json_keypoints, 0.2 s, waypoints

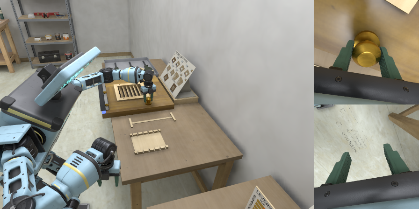R 421 -298 936, 0 0 -100, 100 -1 0, 62. L 589 492 879, 0 0 -100, 89 46 0, 46. Base. Camera 590 -861 1712, 4 84 -54, 100 -3 4
{"right": {"points": [421.7, -298.1, 1055.6, 380.3, -298.2, 935.8, 462.0, -298.7, 935.4]}, "left": {"points": [588.0, 492.8, 999.2, 617.8, 507.6, 879.3, 559.5, 477.2, 879.1]}, "base": [0.0, 0.0, 0.000]}

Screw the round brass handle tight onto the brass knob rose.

{"right": {"points": [421.4, -298.4, 1055.8, 380.0, -298.5, 936.0, 461.6, -299.0, 935.6]}, "left": {"points": [587.8, 492.0, 999.3, 616.0, 490.6, 879.3, 560.1, 492.1, 879.2]}, "base": [-0.1, 0.0, 0.000]}
